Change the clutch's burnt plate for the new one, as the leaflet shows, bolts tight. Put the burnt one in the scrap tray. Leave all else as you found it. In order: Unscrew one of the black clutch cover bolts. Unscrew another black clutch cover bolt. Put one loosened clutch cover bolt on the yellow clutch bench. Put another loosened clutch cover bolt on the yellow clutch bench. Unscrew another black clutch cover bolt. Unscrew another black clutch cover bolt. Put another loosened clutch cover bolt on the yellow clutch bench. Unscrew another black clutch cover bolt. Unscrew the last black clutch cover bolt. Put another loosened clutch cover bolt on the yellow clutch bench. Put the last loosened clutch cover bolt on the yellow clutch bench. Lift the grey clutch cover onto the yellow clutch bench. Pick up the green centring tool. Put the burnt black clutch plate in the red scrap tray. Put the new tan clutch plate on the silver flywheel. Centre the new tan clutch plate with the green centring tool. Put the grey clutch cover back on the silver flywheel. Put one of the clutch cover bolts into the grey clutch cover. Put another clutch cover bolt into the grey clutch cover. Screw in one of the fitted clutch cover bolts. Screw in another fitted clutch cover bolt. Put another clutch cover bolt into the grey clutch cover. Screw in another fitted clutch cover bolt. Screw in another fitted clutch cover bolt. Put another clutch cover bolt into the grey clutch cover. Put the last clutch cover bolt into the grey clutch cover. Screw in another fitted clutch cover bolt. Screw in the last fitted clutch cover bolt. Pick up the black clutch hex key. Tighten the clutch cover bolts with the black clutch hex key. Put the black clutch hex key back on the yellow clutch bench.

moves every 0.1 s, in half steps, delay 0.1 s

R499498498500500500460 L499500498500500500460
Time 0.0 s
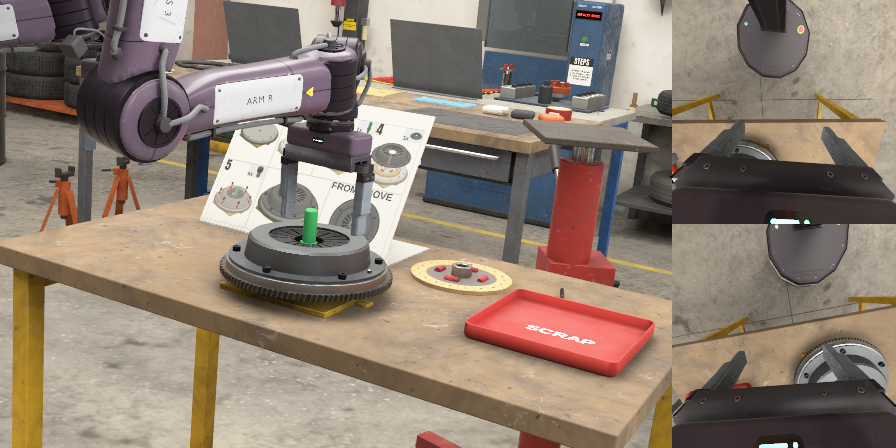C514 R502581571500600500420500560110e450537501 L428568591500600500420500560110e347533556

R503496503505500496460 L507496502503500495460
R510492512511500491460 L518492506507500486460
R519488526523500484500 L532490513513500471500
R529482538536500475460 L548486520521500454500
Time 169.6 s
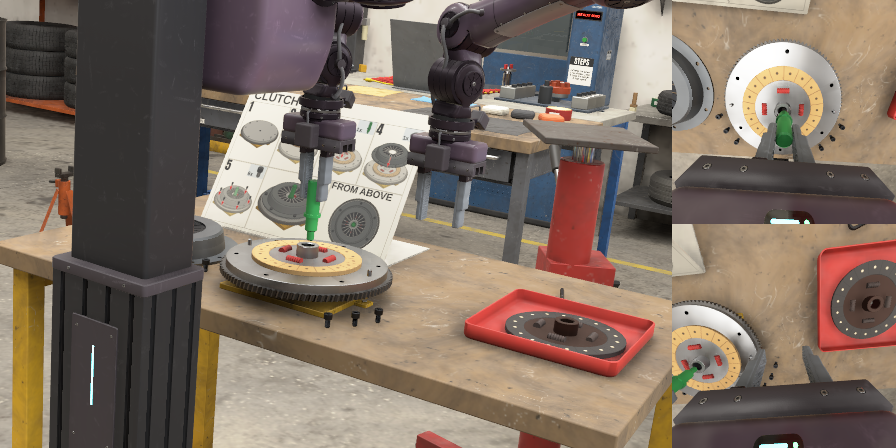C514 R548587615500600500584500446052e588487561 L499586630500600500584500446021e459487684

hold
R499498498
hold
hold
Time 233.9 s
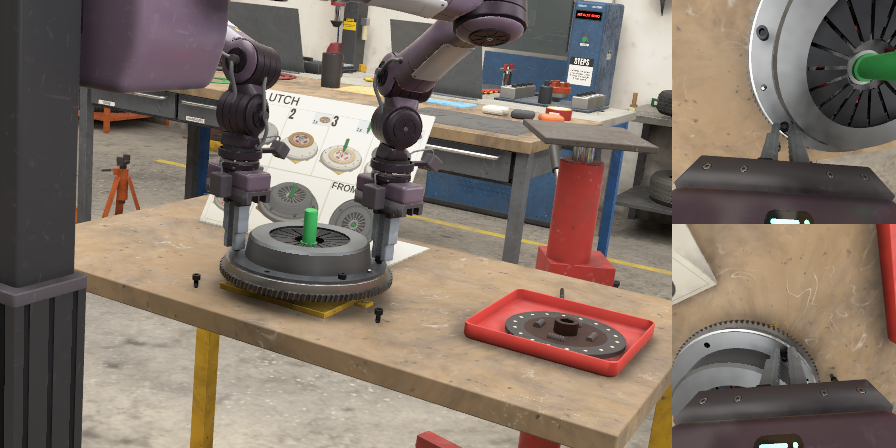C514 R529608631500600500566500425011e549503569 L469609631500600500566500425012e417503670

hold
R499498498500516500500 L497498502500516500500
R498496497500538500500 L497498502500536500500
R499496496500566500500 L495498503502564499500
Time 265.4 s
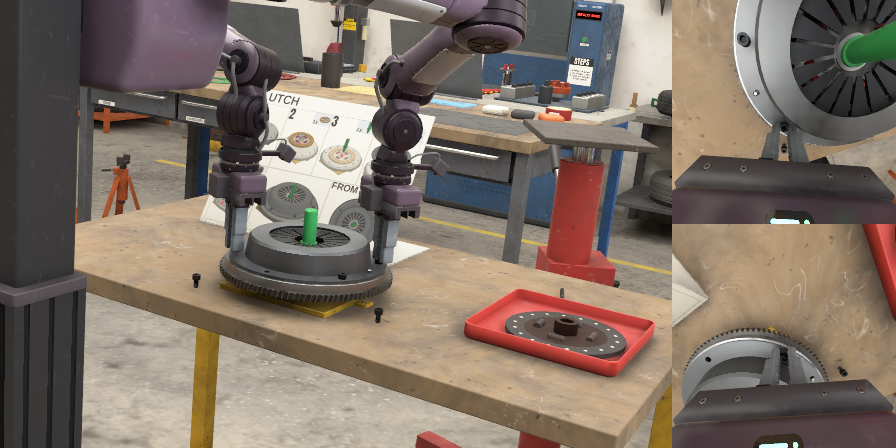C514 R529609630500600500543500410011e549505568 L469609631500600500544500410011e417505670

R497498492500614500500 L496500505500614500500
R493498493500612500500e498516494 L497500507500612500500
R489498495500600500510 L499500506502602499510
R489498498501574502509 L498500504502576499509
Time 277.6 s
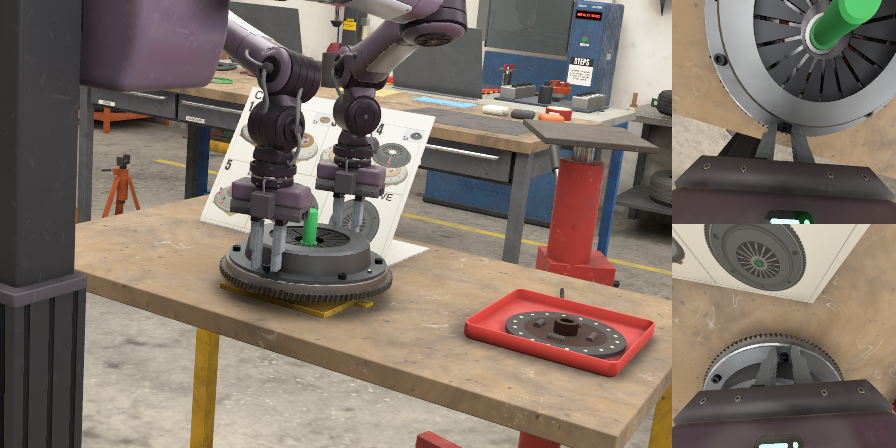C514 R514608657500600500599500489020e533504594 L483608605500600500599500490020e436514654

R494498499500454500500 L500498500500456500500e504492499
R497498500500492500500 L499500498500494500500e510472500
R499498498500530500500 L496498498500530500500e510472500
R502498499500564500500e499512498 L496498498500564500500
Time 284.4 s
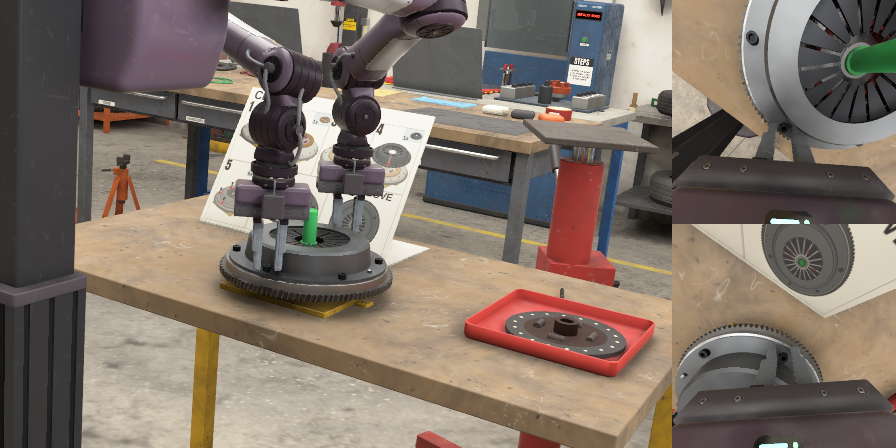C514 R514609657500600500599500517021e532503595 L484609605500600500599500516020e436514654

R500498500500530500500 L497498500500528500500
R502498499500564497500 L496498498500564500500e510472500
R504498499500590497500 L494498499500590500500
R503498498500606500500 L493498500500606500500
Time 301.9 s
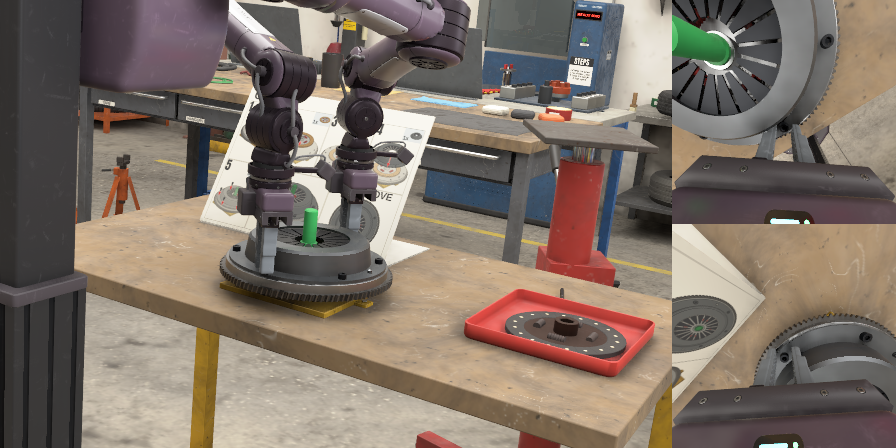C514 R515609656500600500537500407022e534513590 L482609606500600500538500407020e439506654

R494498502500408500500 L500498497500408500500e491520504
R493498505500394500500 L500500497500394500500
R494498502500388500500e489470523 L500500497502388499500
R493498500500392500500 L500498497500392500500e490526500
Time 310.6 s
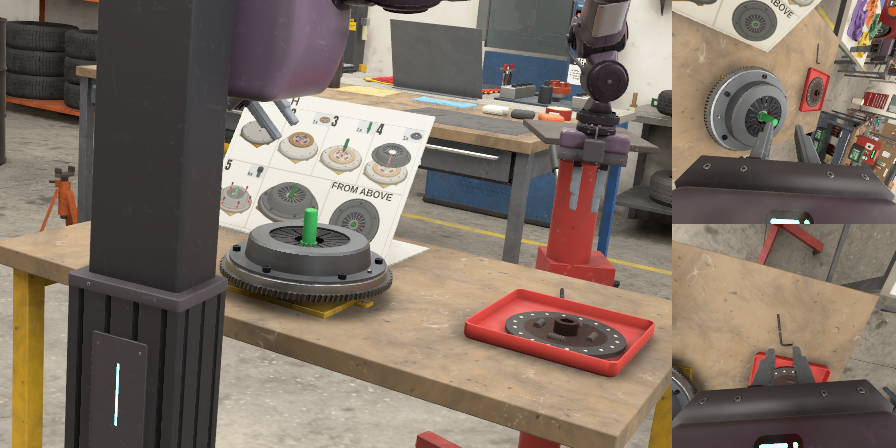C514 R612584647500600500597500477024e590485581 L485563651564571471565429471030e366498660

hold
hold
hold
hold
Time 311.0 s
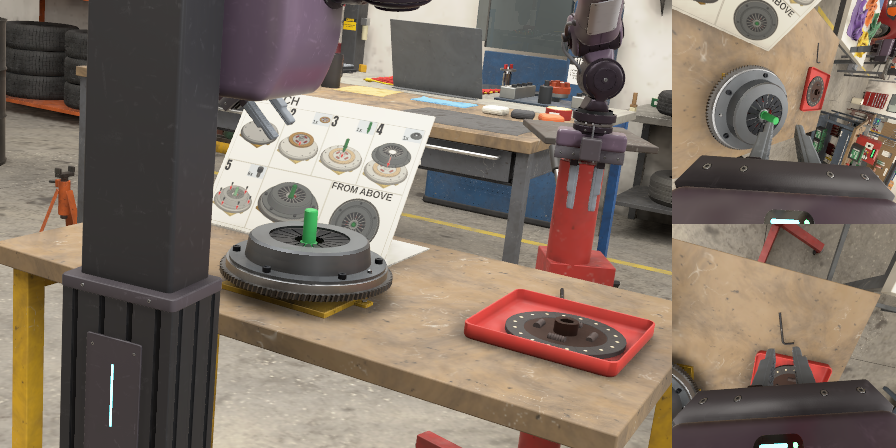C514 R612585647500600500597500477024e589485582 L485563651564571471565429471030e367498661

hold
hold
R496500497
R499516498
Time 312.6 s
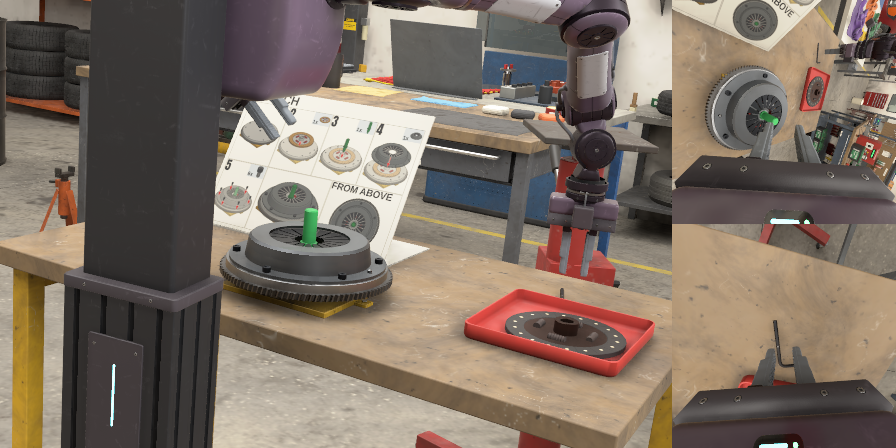C514 R612612646500600500597500477024e587501588 L485563651564571471565429471030e367498660

R487534509
R487542509
R491536505
R496524500
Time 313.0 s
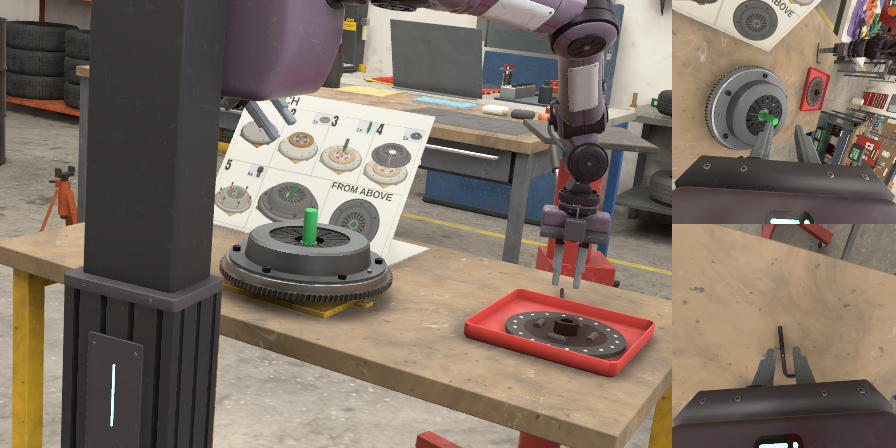C514 R609621648500600500597500477024e583507593 L485563651564571471565429471030e367498661

hold
R498500496
R499498498502500499476
hold
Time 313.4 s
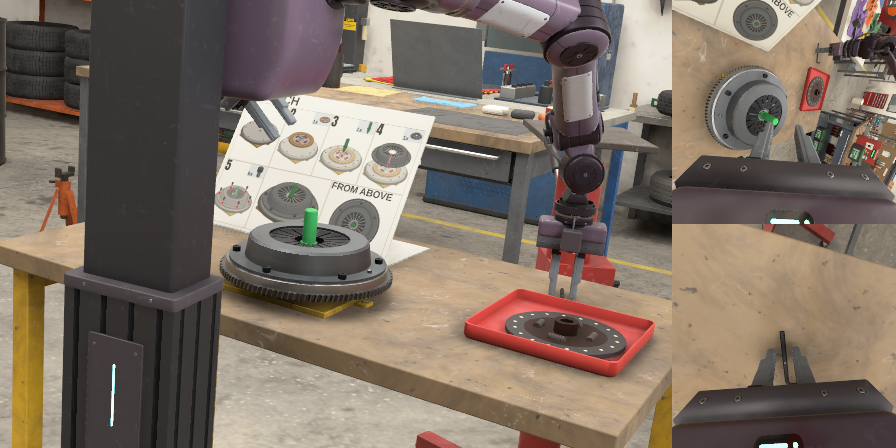C514 R609623649500600500597500477024e583508594 L485563651564571471565429471030e367498661

hold
hold
R498498496
hold
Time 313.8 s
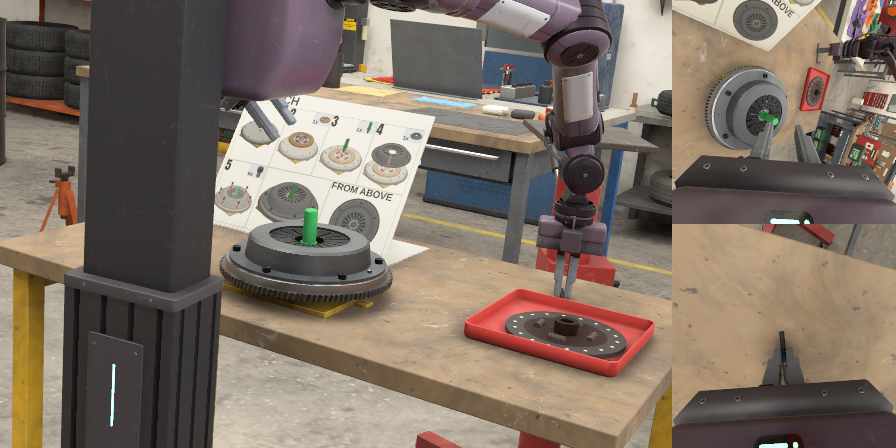C514 R609623649500600500597500477006e583508593 L485563651564571471565429471030e367498661

hold
hold
R499480498
R497456499
R498426496498504501500
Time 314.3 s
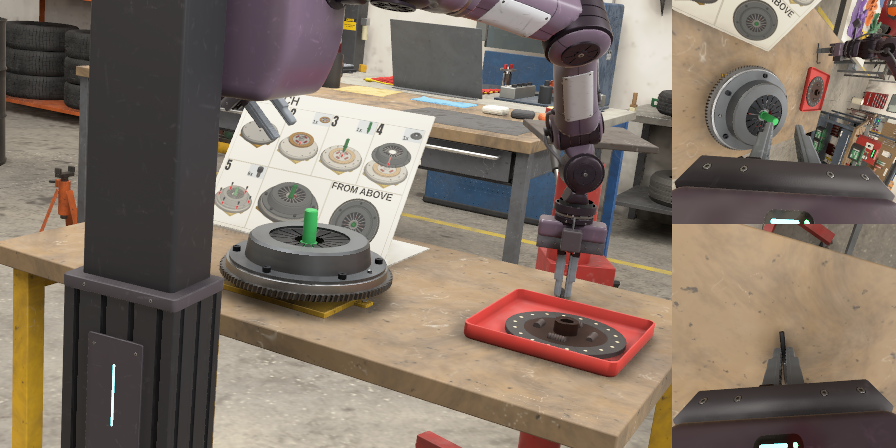C514 R609622649500600500597500477006e584507593 L485563651564571471565429471030e367498661

R497404495494510501500
R495396496490520503500
R491398496488528504500
R477406494485532506500
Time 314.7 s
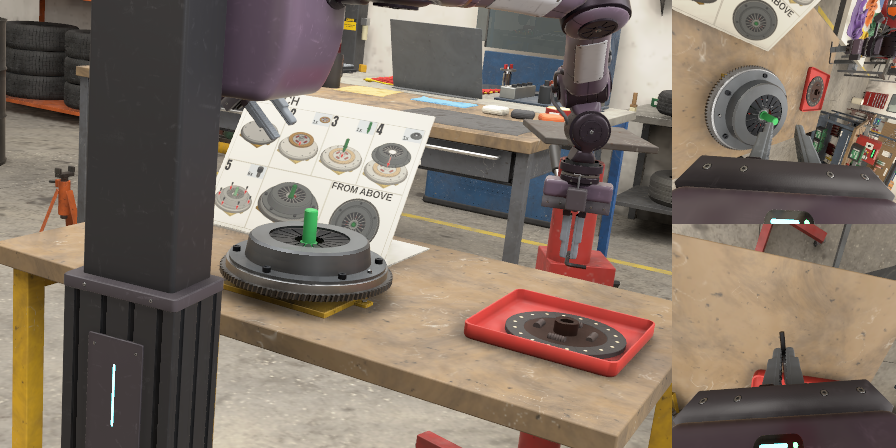C514 R609603648499600497595500469006e587497589 L485563651564571471565429471030e367498660

R461414493484536508500
R439430491484538508500e492464515
R423448490485538510500e489460517
R414470490486540512500e489470517
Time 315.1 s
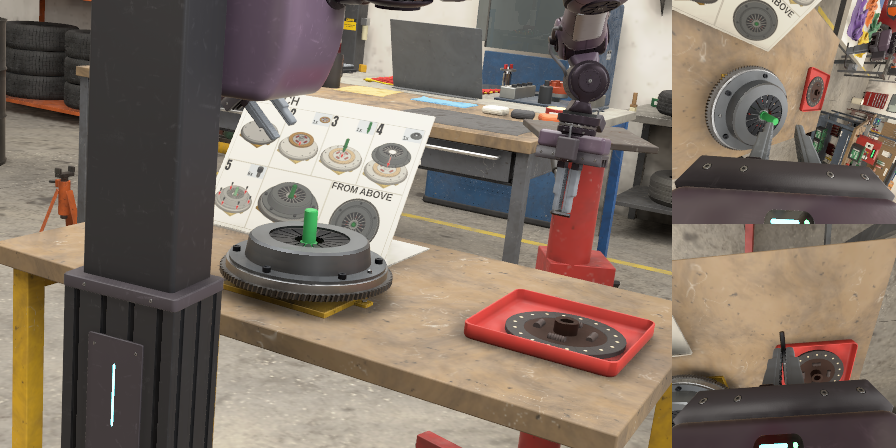C514 R601585647492599488583500445006e587489589 L485563651564571471565429471030e367498661

R408484491487540514500e491484514
R408494491487540514500e494492510
R408498491488542515500e499502503
R409496493490542516500e504508494
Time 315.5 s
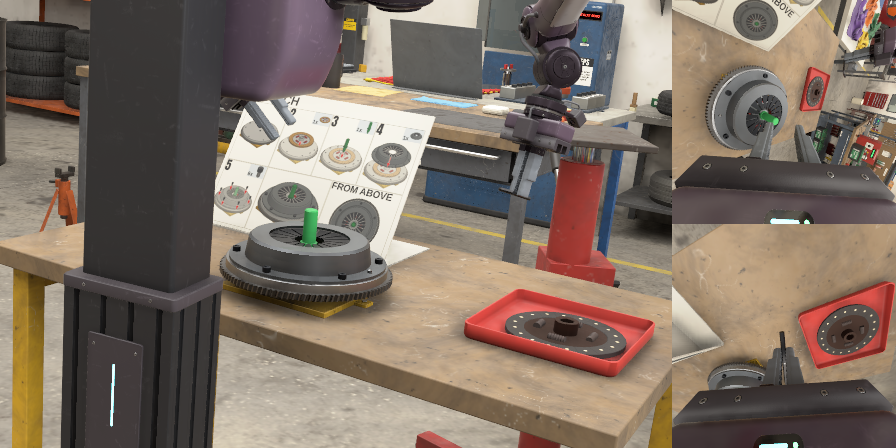C514 R579581646476595482560500420006e586484590 L485563651564571471565429471030e367498661

R410496492491540518500e507518487
R410496492491542518500
R410496495494542519500
R409496498496542518500
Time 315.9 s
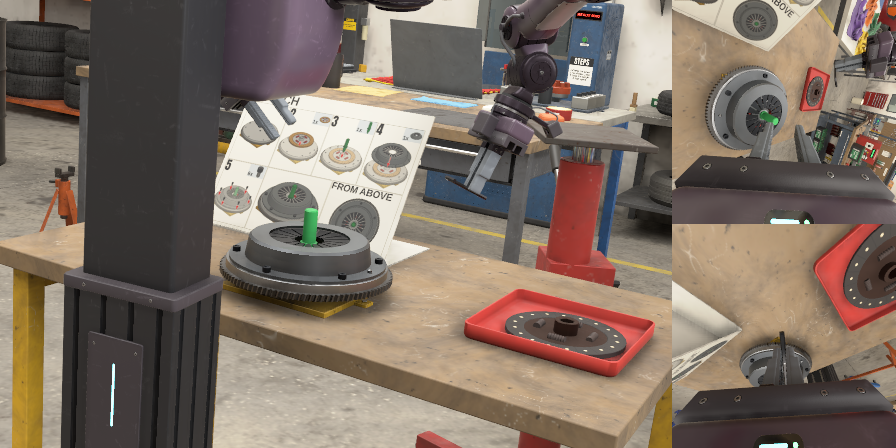C514 R561580645461591485535500406006e588487586 L485562651564571471565429471030e367498660

R409496498496542518500
R409498498498540519500
R409496497501540520500
R407496498503540519500
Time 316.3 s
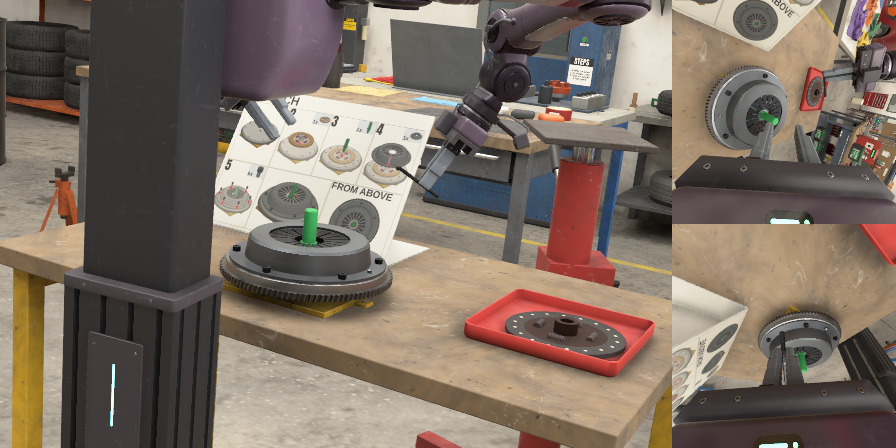C514 R541580646446584497504500400006e591494577 L485563651564571471565429471030e367498661

R407496498502538517500
R405496499504536516500
R403496500506534515500
R405496499505530513500
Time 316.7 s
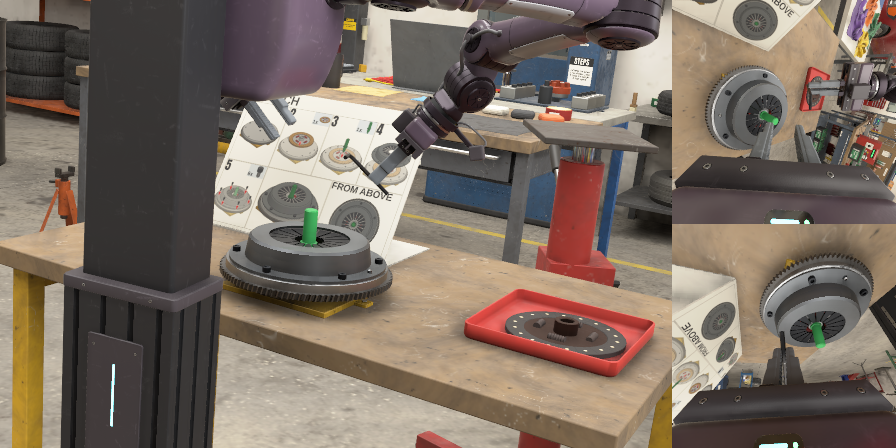C514 R520579646438577516475500403006e592501569 L485563651564571471565429471030e367498661

R411498498505524509500
R434498498503514505500
R458498497
R480500497
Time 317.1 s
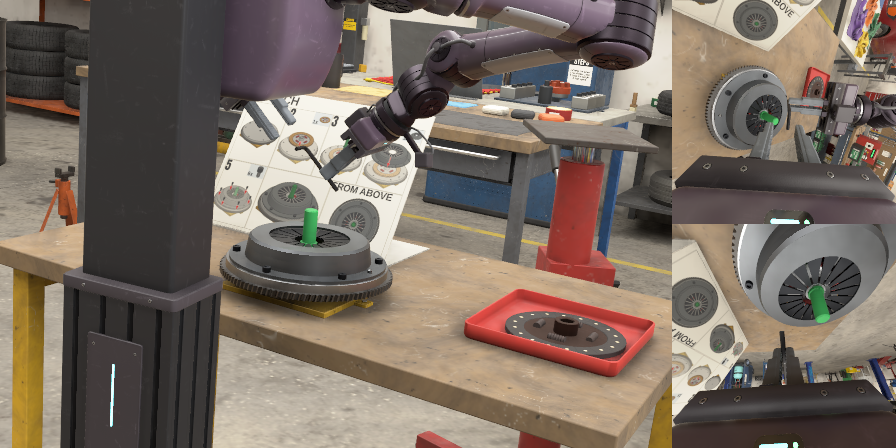C514 R502579646436571529458500409006e591507570 L485563651564571471565429471030e367498661

R495500498
hold
hold
hold
hold
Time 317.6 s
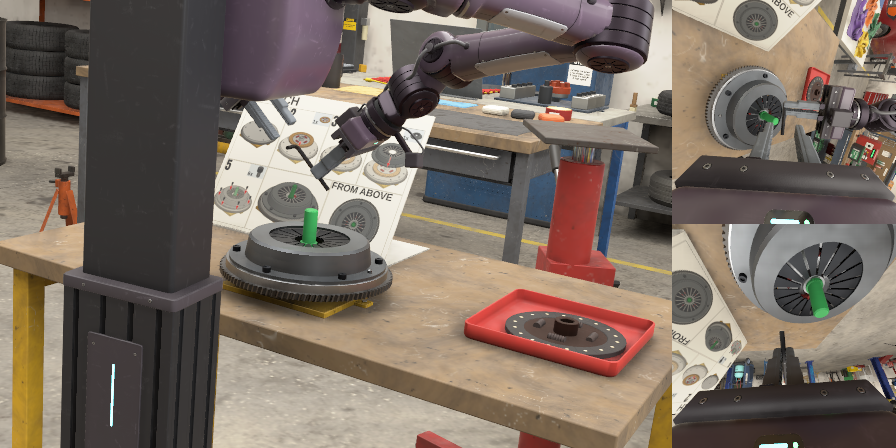C514 R499579646436571529458500409006e591508571 L485563651564571471565429471030e367498661

R502500499
hold
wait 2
B496500495
B483502480
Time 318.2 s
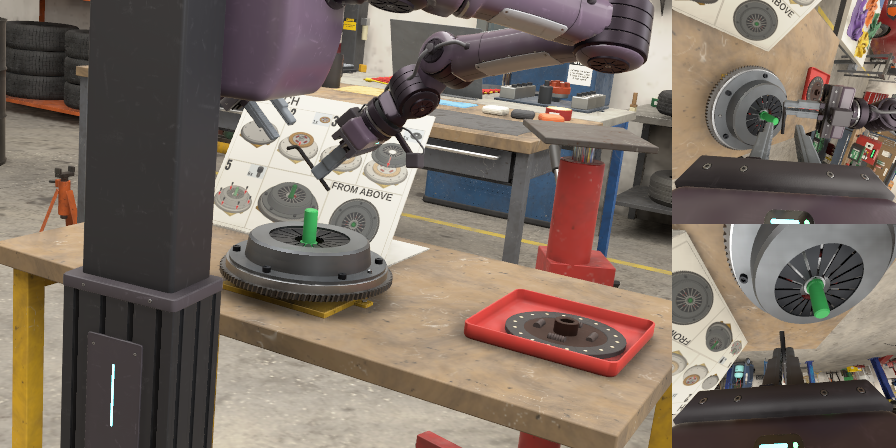C514 R500579646436571529458500409006e591508570 L485563651564571471565429471030e367498661

B468504463
B460505454
B462504456
B472502469
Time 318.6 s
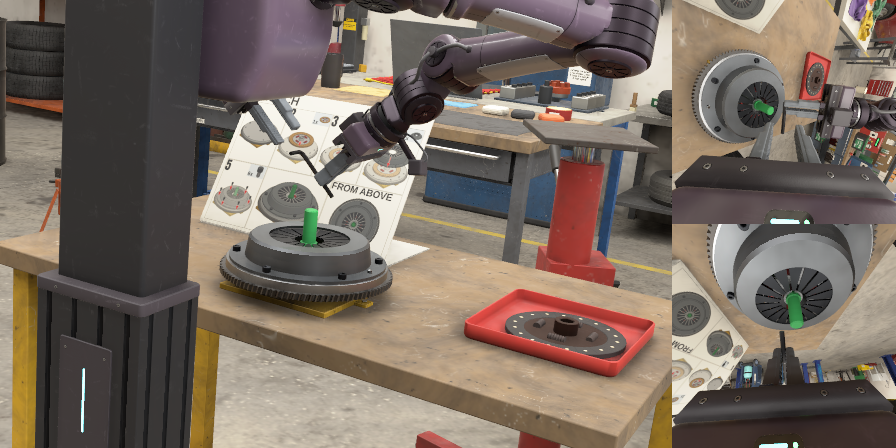C514 R501579629440571536448500415006e582508540 L486562635561571464561429464030e371498658

R505504511500500500500 B489501487
hold
hold
R501500504
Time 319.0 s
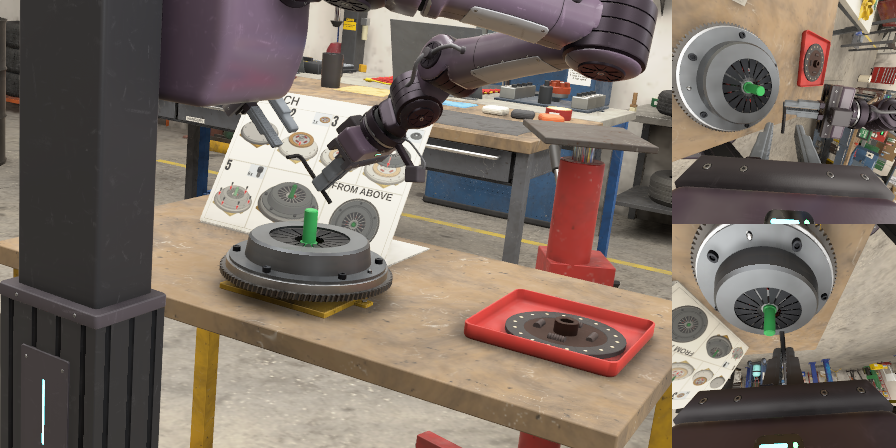C514 R501579622442571539445501417006e580508535 L487562629559571461559429461030e372498658

hold
hold
hold
hold
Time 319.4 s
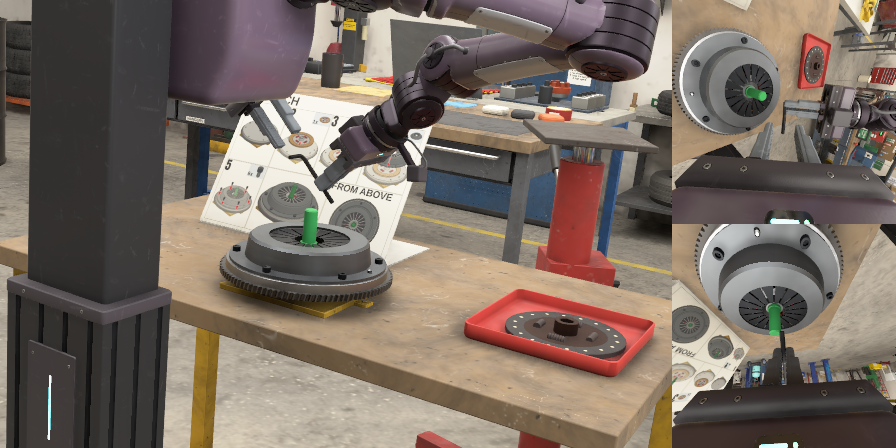C514 R501578623442571539445501417006e580508535 L487562630559571461559429461030e372498658

hold
hold
L504504495
L508510487
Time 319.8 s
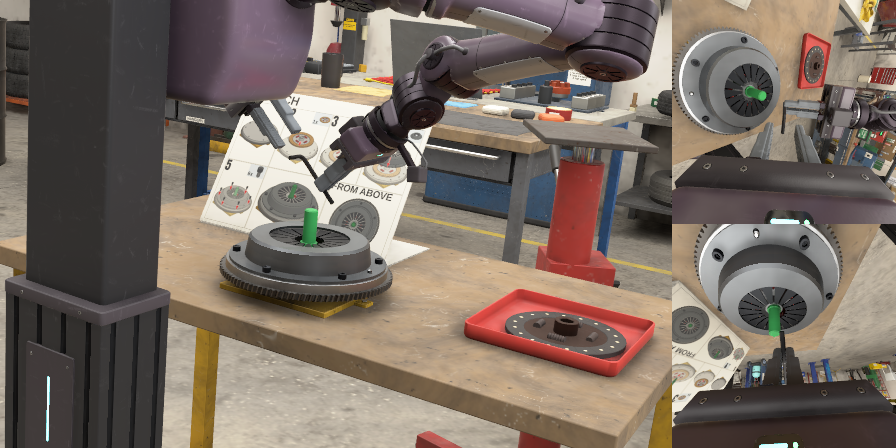C514 R501579624441571539445500417006e580508535 L487563631559571461560429462030e373498658

L519520481
L526530481502500499500
L529534482
L527532483
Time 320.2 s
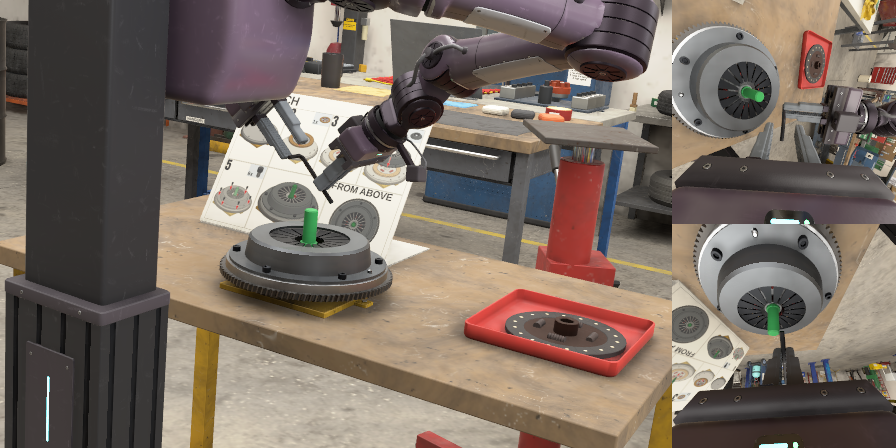C514 R501579623442571539445500417006e580508535 L491567628559571461559429461030e377500661

L519522486
L512514486
hold
L500502497
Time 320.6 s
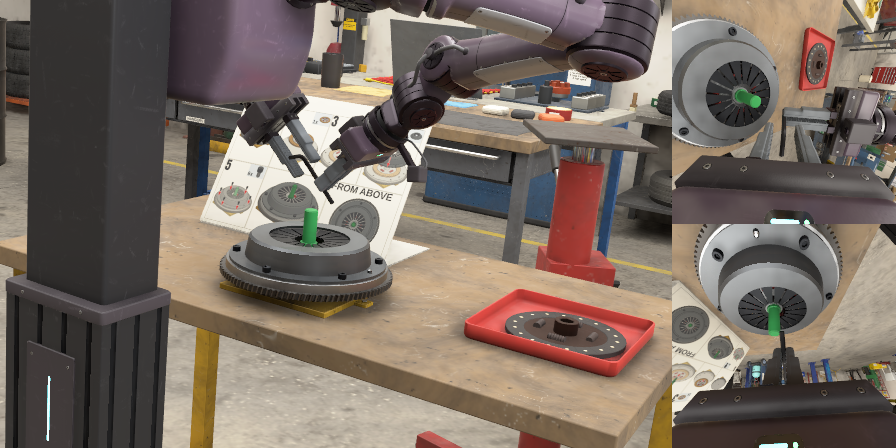C514 R501579624441571539445500417006e580508535 L496573625559571461559429461030e383504663

hold
L499500498500500500470
hold
L499498498
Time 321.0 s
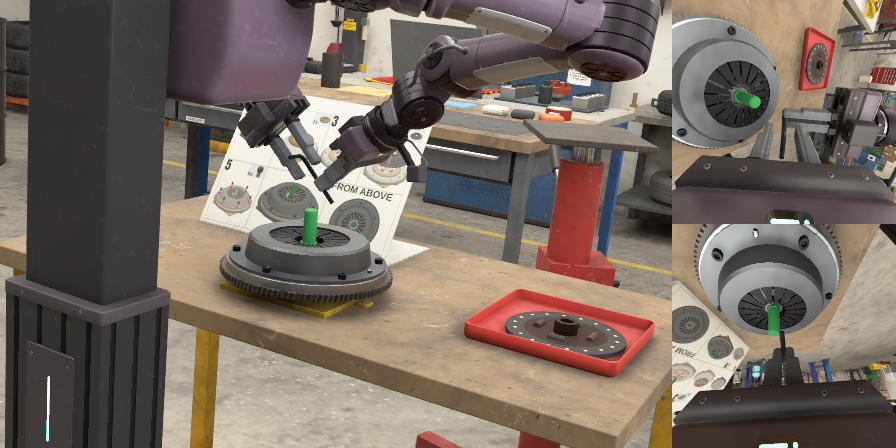C514 R501579624441571539445500417006e580508535 L496573625559571462559429461030e383504663

hold
hold
hold
hold
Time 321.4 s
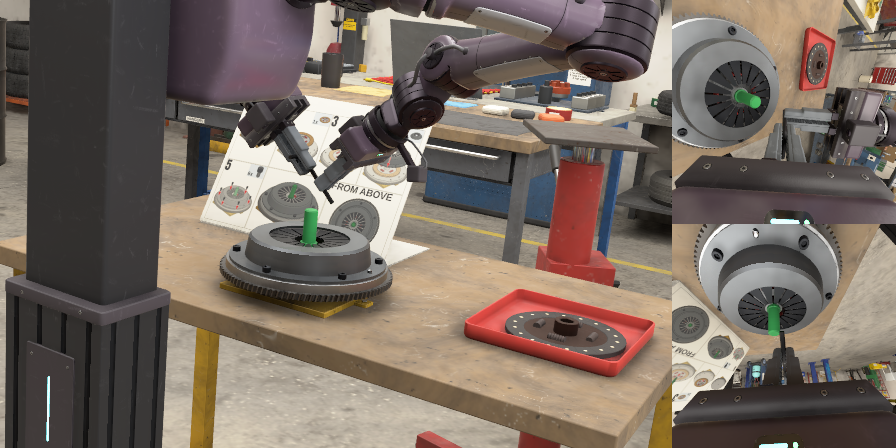C514 R501579624441571539445500417006e580508535 L496573625559571462559429461005e383504663

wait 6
L500498497
hold
hold
R499500498500500500524
hold
hold
hold
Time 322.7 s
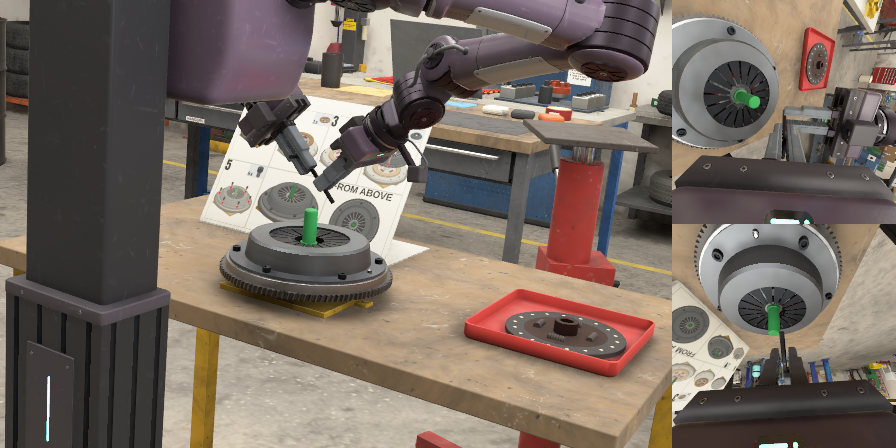C514 R501579624441571539445500417020e580508535 L497573625559571462559429461005e384504663

hold
hold
R500496497
R507488492
R520476483
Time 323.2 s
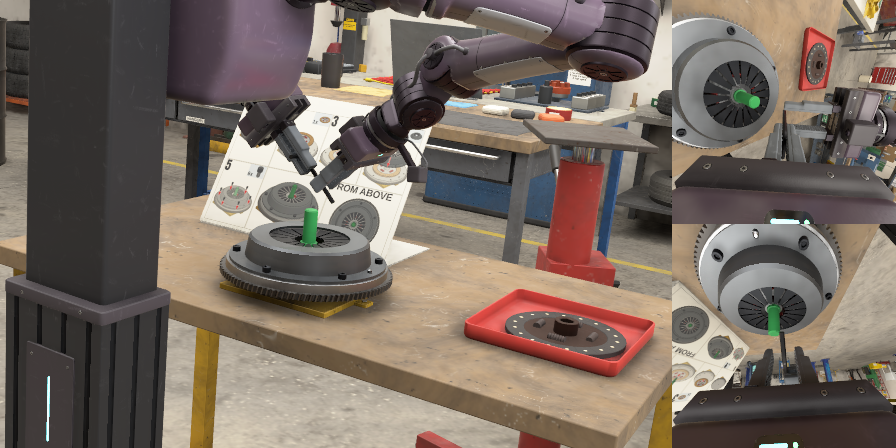C514 R502579623441571539445500417030e580508535 L496573625559571461559429461005e383504663

R542464469
R561462455 L498498497
R578482444 L492498499501498502500
R586504438 L481498501505494506500
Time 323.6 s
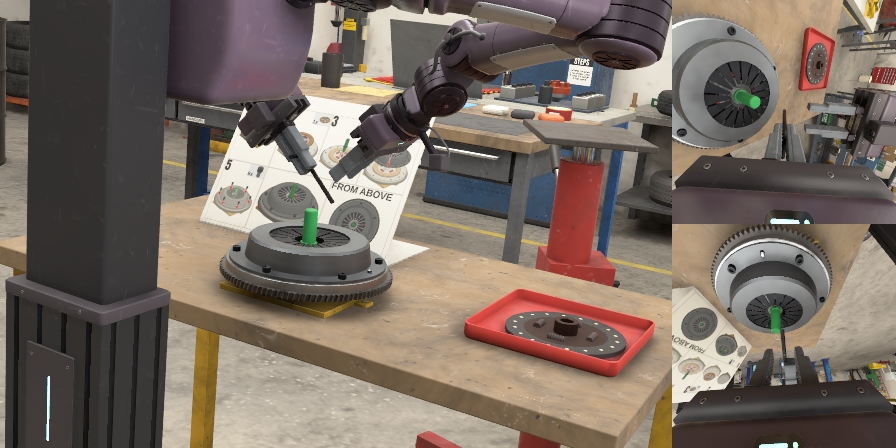C514 R513571616442571539445500417030e580501518 L496573625559571462559429461005e383504663

R586514438 L468498501508488514500
R587518439 L458498501511480522500
R586518438 L452498503514472529500
R586518438 L448496500515468538500
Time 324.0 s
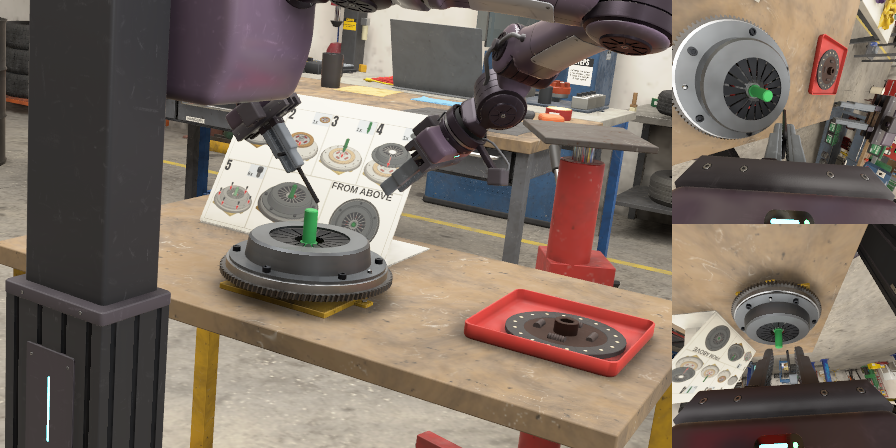C514 R530574603441571539445500417030e576498505 L490573625555578471570438464005e381502662

R582518440 L451498501513464542500e570466531
R577516446 L455500506513462545500e593466536
R558512460 L457502512510462545500e604464531
R536508474 L457506512506464545500e603450519
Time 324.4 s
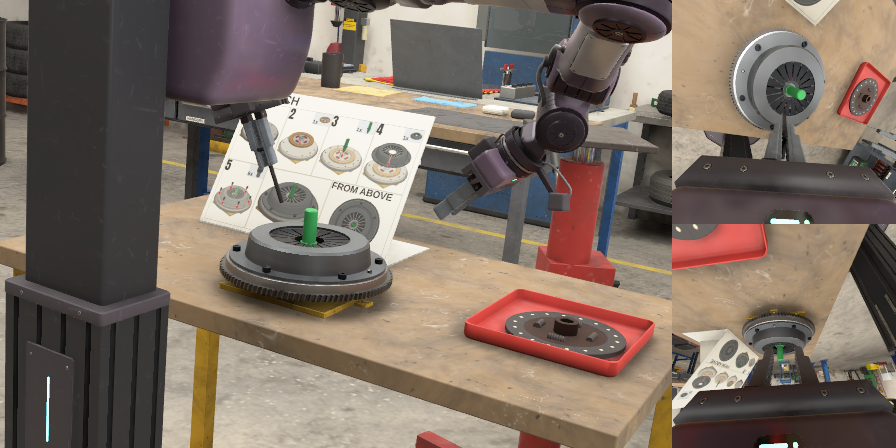C514 R550578589441571539445500417030e571495495 L478573626530595494594470484005e398494669

R513502488 L455520513502466543500e593446509
L458536513500470537500e576456502
L465552510501482522500e544484500
L478558504e516514501
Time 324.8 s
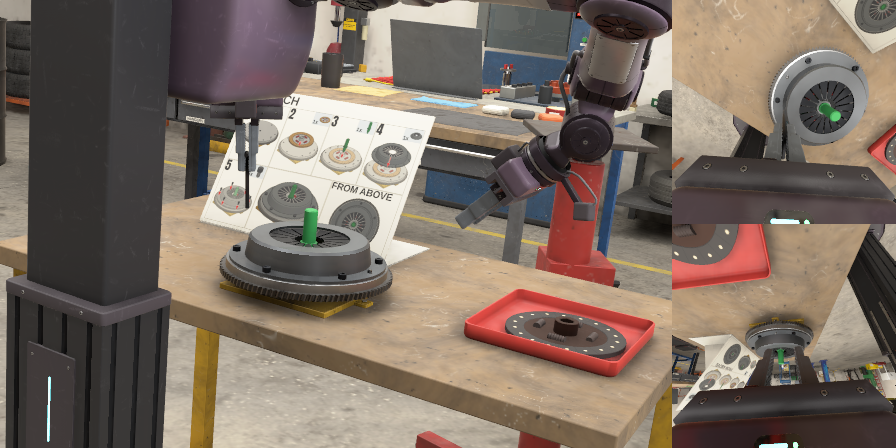C514 R553579586441571539445500417030e571494495 L470579630501600500600499507005e413486670

R497496500 L486546498
L490528497500500500500
L494514499
L497508500
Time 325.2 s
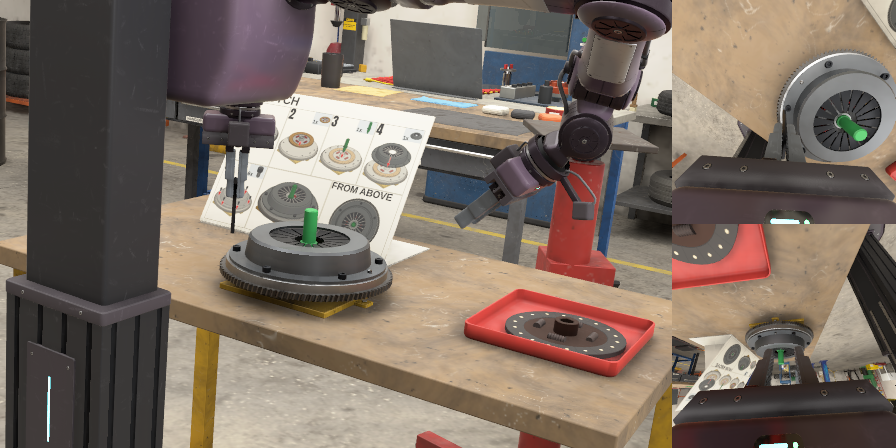C514 R553579587441571539445500417030e571495494 L467588630500600501600500508005e414490670

L499504498
hold
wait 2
L497498500
hold
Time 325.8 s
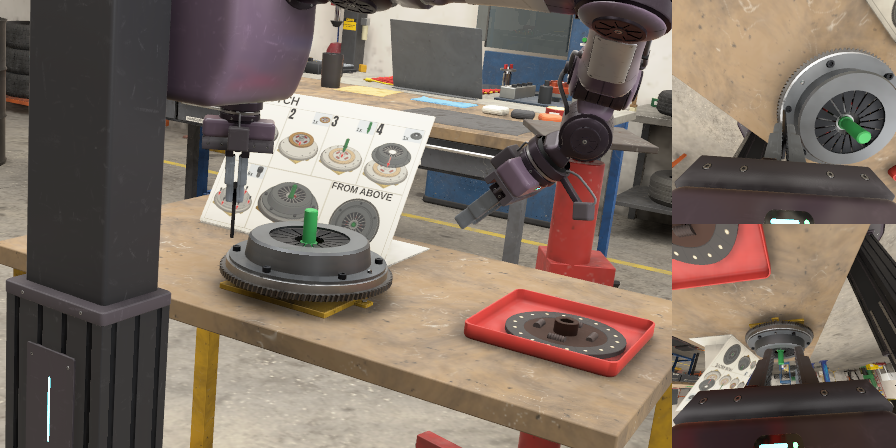C514 R553579586441571539445500417030e571495494 L468589630500600501600500508005e414490670

R494498499 L496498501
hold
hold
hold
L501500502496500498500
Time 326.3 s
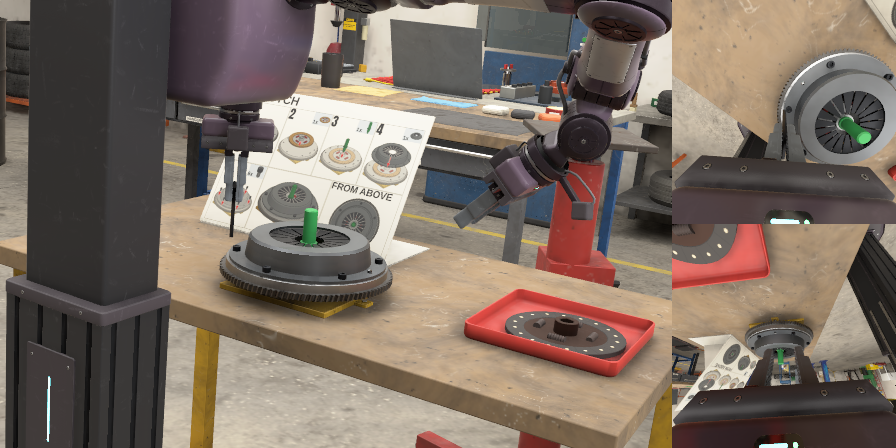C514 R553579586441571539445500417030e571495494 L467589630500600501600500508005e414490670

L505500504490500497500
L508500507484500499500
L509502509483500497500
L504508505486500498500
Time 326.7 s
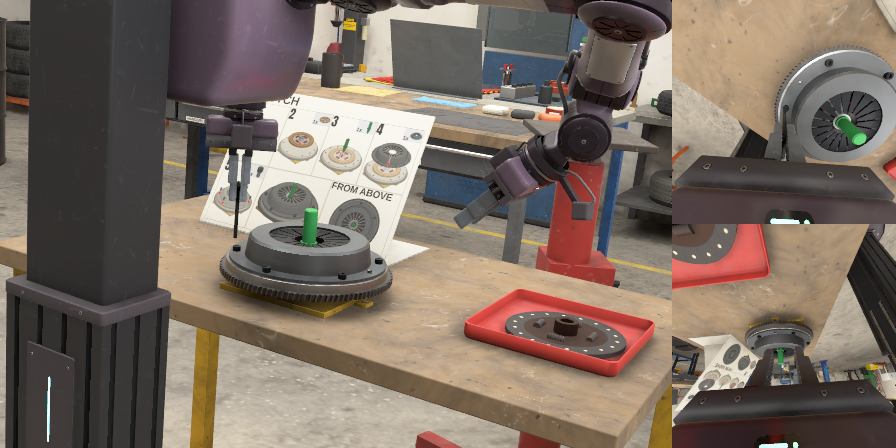C514 R553579586441571539445500417030e571495494 L469589631501600490600500508005e409491670

L498512501492500499500
L497510500
L497508500
L497506502500498500500
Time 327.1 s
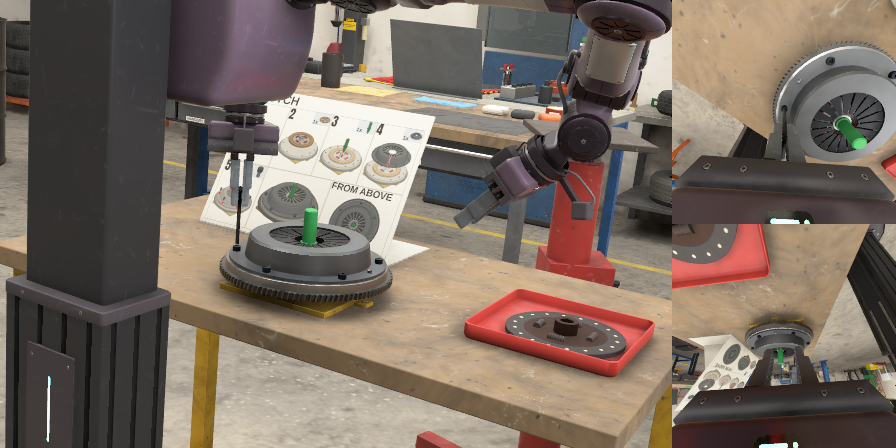C514 R553579587441571539445500417030e571495494 L470591632501599487600500508005e408492670

L497502502503496500500
L499502498508492501500
L499502491517492503500
L499506488518500501500
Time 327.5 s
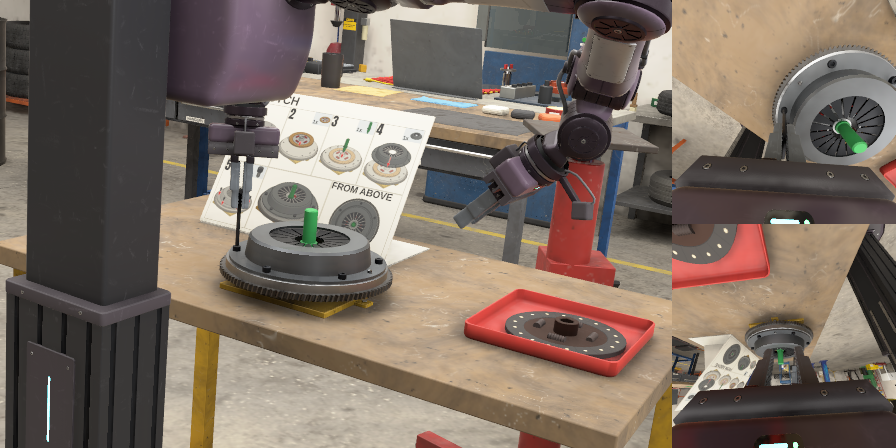C514 R553579586441571539445500417030e571495494 L470592631501600493599500512005e411493670

L499508491516506501500
L499504496508504501500
hold
hold
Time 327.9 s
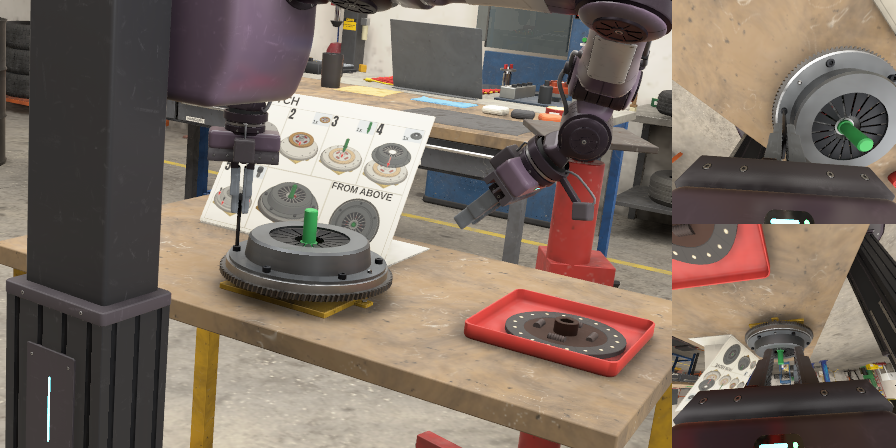C514 R553579586441571539445500417030e571495494 L470593630500600500600500510005e417493670

hold
L496498498502516499500
L494498499502530499500
L496498501500534500500e506490501
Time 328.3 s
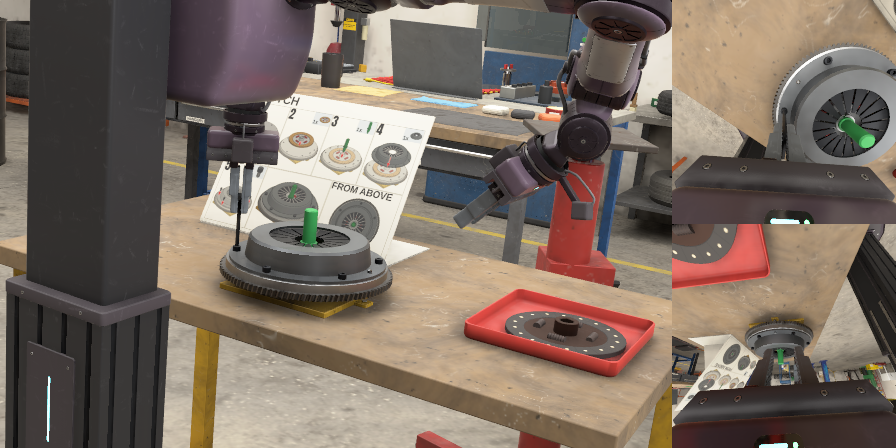C514 R553579587441571539445500417030e571495494 L470593630500600501600500501005e417493670

L496498501500534500500
L496498501502538499500
L496498501502536499500
L497498500502524499500
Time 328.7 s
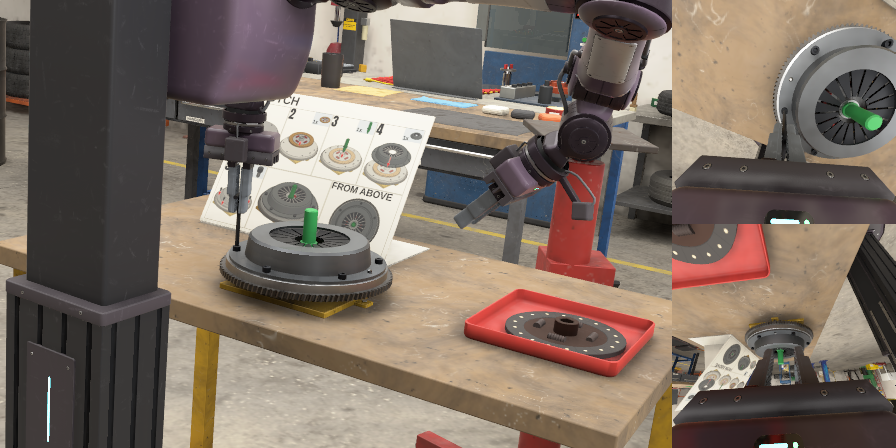C514 R553579586441571539445500417030e571494494 L469593630499600500597501475006e417491670

L497498500500512497500
hold
hold
L497498500500518497500
